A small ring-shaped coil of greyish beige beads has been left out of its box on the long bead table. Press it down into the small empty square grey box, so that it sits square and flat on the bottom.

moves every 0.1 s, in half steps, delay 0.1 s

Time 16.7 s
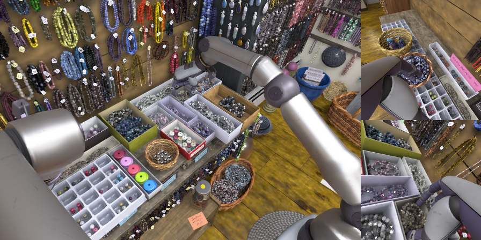C546 R509668449500600505400499509025t516516637i525584638m505532582r489529572 L431617313496584555574466557106t517512636i528385637m505384638r482384634

R500512500
R500510500
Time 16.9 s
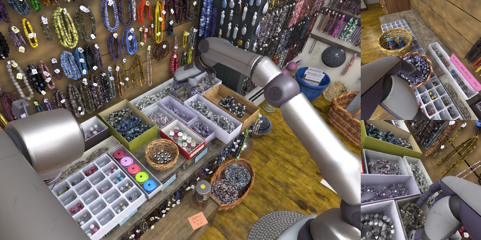C546 R509669449500600505400500509025t516516637i525584638m505532582r489529572 L431617313496584555574466557106t517512636i528385637m505384638r482384634

R500506500
R500504500
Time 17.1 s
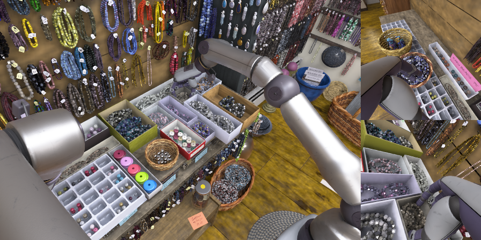C546 R509670449500600505400499509025t516516637i525584638m506532582r489529572 L431617313496584555574466557106t517512636i528385637m506384638r482384634

hold
R500502500
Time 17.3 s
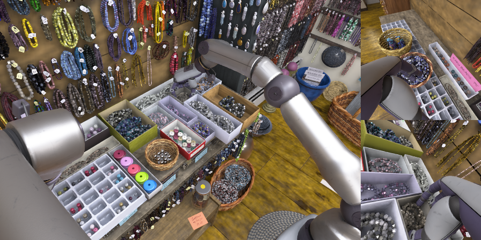C546 R509670449500600505400499509025t516516637i525584638m506532582r489529572 L431617313496584555574466557106t517512636i528385637m506384638r482384634

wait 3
R500496500
R501494498
R499494497
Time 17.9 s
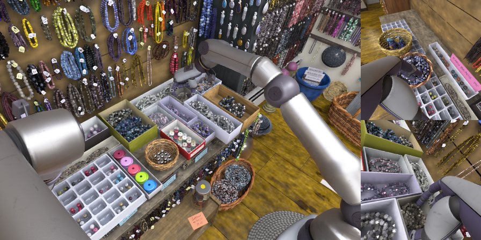C546 R509670449500600505400500509025t516516637i525584638m506532582r489529572 L431617313496584555574466557106t517512636i528385637m505384638r482384634

hold
hold
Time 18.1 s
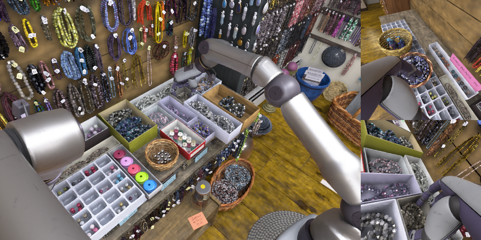C546 R509669449500600505400500509025t516516637i525584638m506532582r489529572 L431617313496584555574466557106t517512636i528385637m506384638r482384634

hold
R500500500500500496500
R498502499502500489500t500506499i499494499
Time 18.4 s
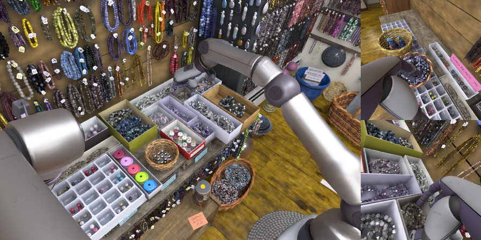C546 R509669449500600505400500509025t516516637i525584638m506532582r489529572 L431617313496584555574466557106t517512636i528385637m506384638r482384634

R496502500501500487500m500500501r500500501
R497500501502500489500
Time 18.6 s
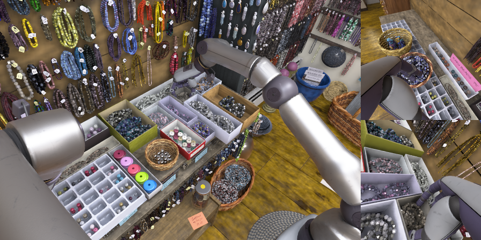C546 R509670448505600506400504509025t516516637i525584638m506532582r489529572 L431617313496584555574466557106t517512636i528385637m506384638r482384634

R498502499500500493500r500500502
R498504499500500493500m500501501
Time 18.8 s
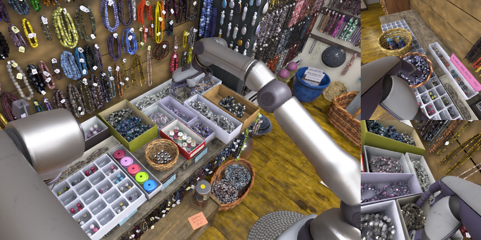C546 R509669449508599506401508509025t516517637i525584638m506532583r489529573 L431617313496584555574466557106t517512636i528385637m506384638r482384634

hold
hold
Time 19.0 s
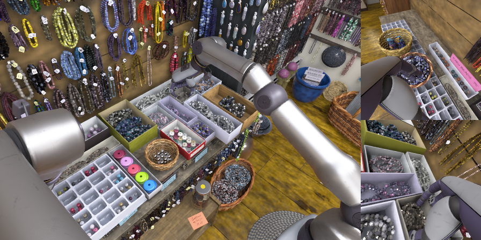C546 R509670448510599506401509509025t516517637i525584638m505532583r489529574 L431617313496584555574466557106t517512636i528385637m506384638r482384634

hold
R503504499t501505499m500500501r500500501
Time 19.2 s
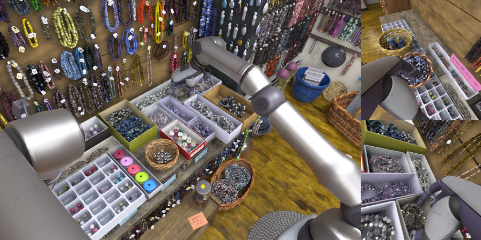C546 R509670448510599506401510509025t516517637i525584638m506533584r489529574 L431617313496584555574466557106t517512636i528385637m506384638r482384634

R506508501i499495499m500500502r500500502
R506510501t501504500
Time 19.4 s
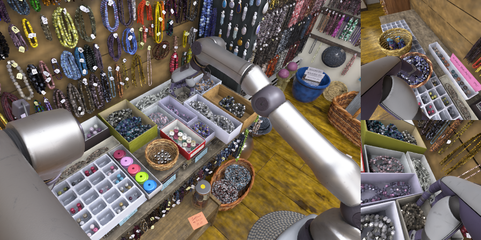C546 R509670449510599506401509509025t516517637i525584638m506533585r489529575 L431617313496584555574466557106t517512636i528385637m505384638r482384634

R506510501m500500502r500500502
R505510499m500500502
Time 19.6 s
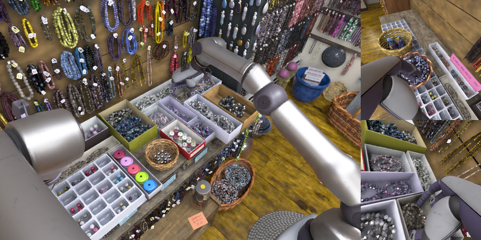C546 R510670449510599506401509509025t516517637i525584638m506533585r489529576 L431617313496584555574466557106t517512636i528385637m505384638r482384634

hold
R503508499r500500501
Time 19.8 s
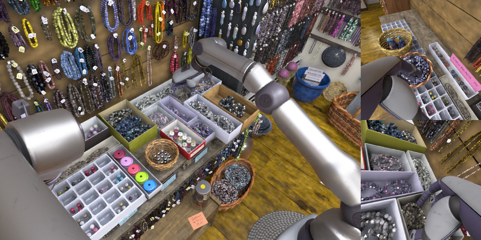C546 R510670449509599506401509509024t516518637i526585638m505533587r489529577 L431617313496584555574466557106t517512636i528385637m506384638r482384634

Rm500500501
Rr500500501
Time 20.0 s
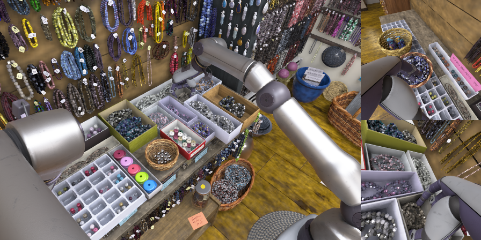C546 R510670449509599506401509509024t516518637i526585638m506533587r489529577 L431617313496584555574466557106t517512636i528385637m505384638r482384634

R501508498500500500500t501505499i499493499m500500499
R501510498500500507500m500500498r500500498
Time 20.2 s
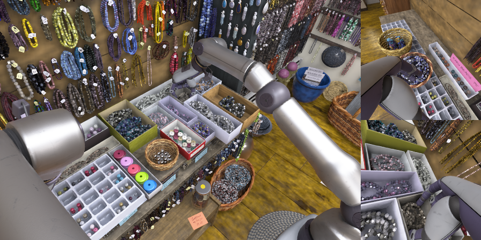C546 R510670449509599506401508509025t516517637i525584638m506533588r489529577 L431617313496584555574466557106t517512636i528385637m505384638r482384634

R501508498498500511500t501506499m500500496r500500496
R500504500498500511500
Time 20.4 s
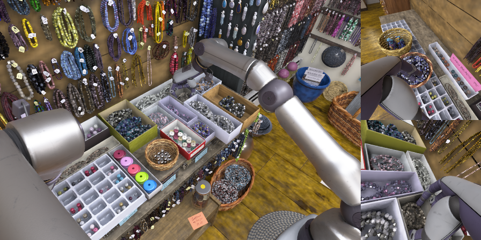C546 R510671449505600506401505509025t516517637i525584638m505533586r489529577 L431617313496584555574466557106t517512636i528385637m506384638r482384634

R500506500499500509500m500500497r500500497
hold
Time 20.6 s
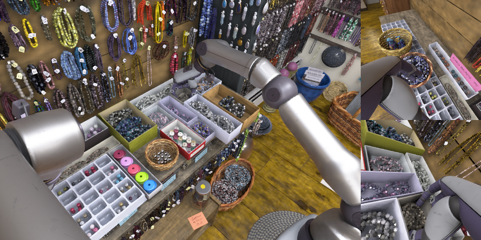C546 R510671449502600505400502509025t515517637i525583638m505533584r489529574 L431617313496584555574466557106t517512636i528385637m505384638r482384634

hold
hold
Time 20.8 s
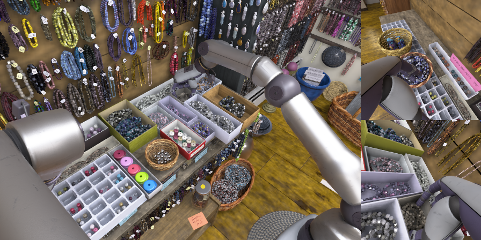C546 R510671449501600505400501509025t515517637i525584638m506533583r489529573 L431617313496584555574466557106t517512636i528385637m506384638r482384634

R499502502t503512498i499488498
R499500502t503519497i498481496
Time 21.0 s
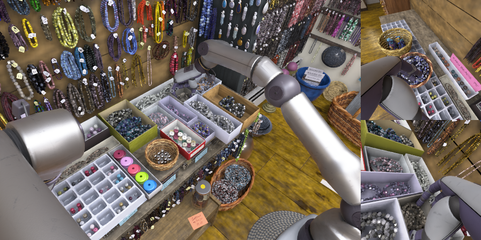C546 R510670449501600505400501509025t516517637i525583638m505533583r489529573 L431617313496584555574466557106t517512636i528385637m506384638r482384634

R500498500t503522496i498479495m500499498r500500498
R500494500501498503500t503523496i498478495m500499497
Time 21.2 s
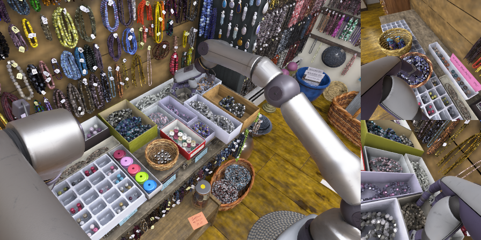C546 R510670449501600505400500509024t515517637i525583638m505532582r489529572 L431617313496584555574466557106t517512636i528385637m505384638r482384634

R499492502r500499498
R499492502499500502500m500500498
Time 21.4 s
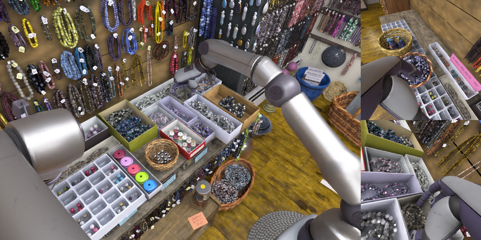C546 R510670449500600506400500508023t515517637i525583638m506532580r489528571 L431617313496584555574466557106t517512636i528385637m506384638r482384634

hold
hold
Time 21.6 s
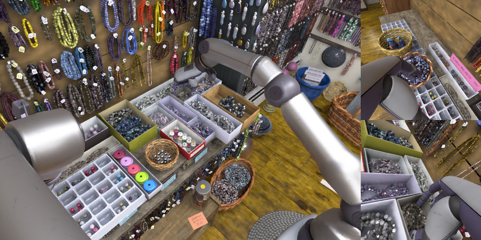C546 R510669449500600505400499509024t515517637i525583638m506532579r489528571 L431617313496584555574466557106t517512636i528385637m506384638r482384634

hold
Rt505534492i497467490
Rt507542487i497459485
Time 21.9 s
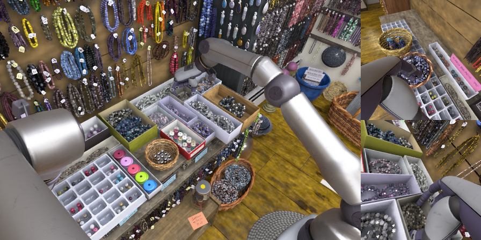C546 R510669449500600505400499509024t515518637i525583638m505532579r489528571 L431617313496584555574466557106t517512636i528385637m505384638r482384634

Rt507543486i497458484
Rt508543486
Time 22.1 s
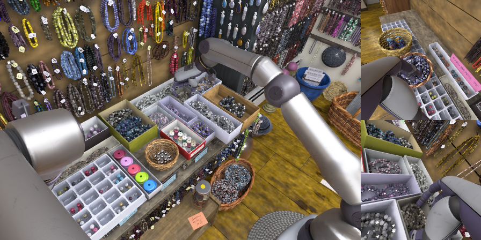C546 R510669449500600505400499509023t514518637i525583638m506532579r489528571 L431617313496584555574466557106t517512636i528385637m505384638r482384634

Rm500500499
hold
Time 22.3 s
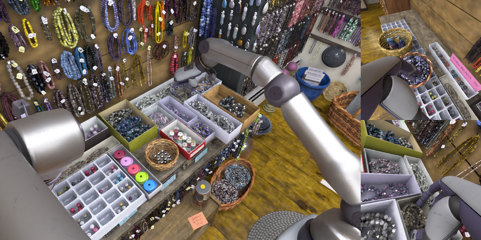C546 R510669449500600505400499509022t513519637i525583638m505532579r489528571 L431617313496584555574466557106t517512636i528385637m505384638r482384634

hold
Rt504522496i498477495
Rt500499500i500499500m500500501
Ri500501500
Rt500498500i500501500
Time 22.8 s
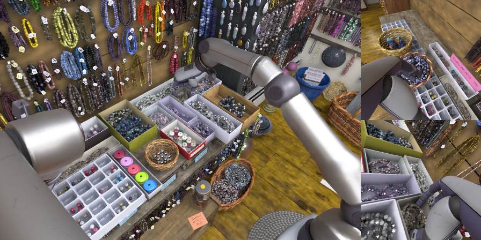C546 R510669449500600505400499509025t513517637i525584638m506532579r489528571 L431617313496584555574466557106t517512636i528385637m505384638r482384634

Rt500499500i500502500
Rt500498500i500502500
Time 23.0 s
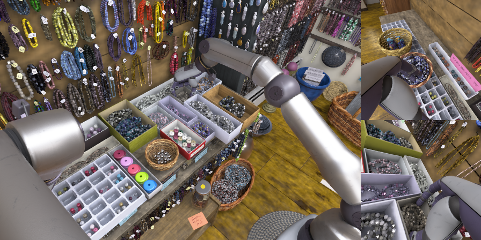C546 R510669449500600505400499509027t513515637i526586638m505532579r489528571 L431617313496584555574466557106t517512636i528385637m506384638r482384634

Ri500502500
Rt501498500
hold
Rt501497499
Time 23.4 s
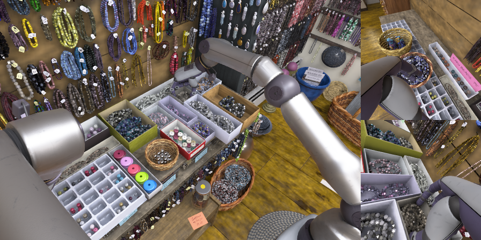C546 R510669449500600505400499509028t514515637i526587638m506532579r489528571 L431617313496584555574466557106t517512636i528385637m505384638r482384634

hold
Rt503505500i500495500m500504519r500503518
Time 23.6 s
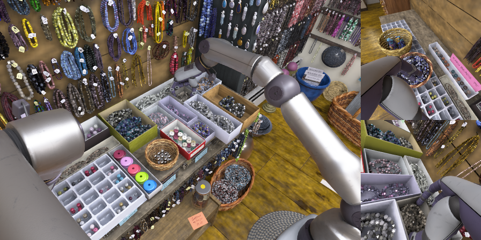C546 R510669449500600505400499509029t514514636i526587638m506532579r489528571 L431617313496584555574466557106t517512636i528385637m505384638r482384634

hold
Rt502501501i500498500
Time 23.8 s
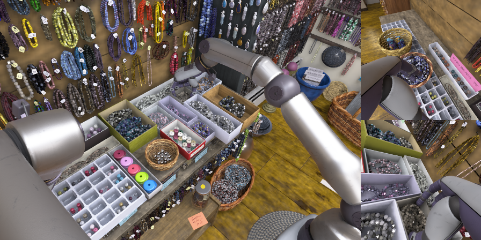C546 R510669449500600505400499509027t516516636i526585639m505535596r489530586 L431617313496584555574466557106t517512636i528385637m505384638r482384634

Rt501505500i500495499m500502504r500501503
Rt501509499i499491498m500499496r500499495
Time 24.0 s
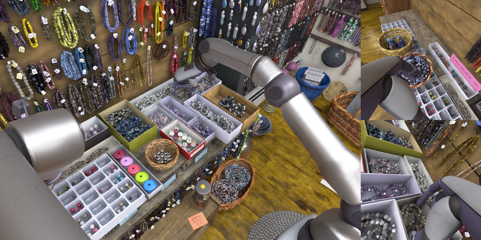C546 R510669449500600505400499509027t516516637i525584638m506536598r489530588 L431617313496584555574466557106t517512636i528385637m506384638r482384634

Rt501512499i499488498m500498495
Ri499489498m500498495r500499495
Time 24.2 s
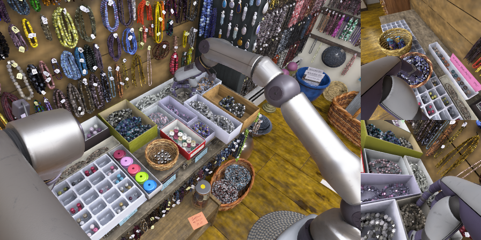C546 R510669449500600505400499509026t516517637i525584638m505535594r489530584 L431617313496584555574466557106t517512636i528385637m506384638r482384634

Rt501513499i499488498m500498495r500499495
Rm500498495r500499495
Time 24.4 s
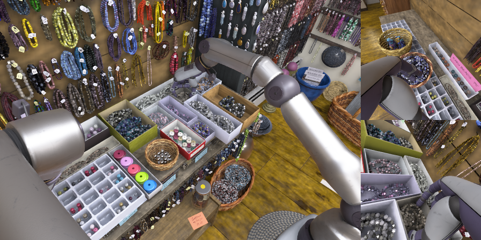C546 R510669449500600505400499509025t515517637i525583638m506534592r489529581 L431617313496584555574466557106t517512636i528385637m505384638r482384634

Rm500498495r500499495
Rm500499495r500499495
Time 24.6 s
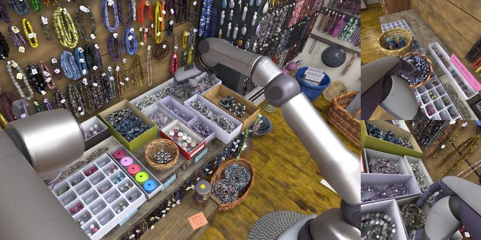C546 R510669449500600505400499509024t515517637i525583638m506532589r489528578 L431617313496584555574466557106t517512636i528385637m506384638r482384634

Rt501506499i500494499m500500499r500500499
Rt501500500i500499500m500501503r500501503
R500498500t500499500i500501500
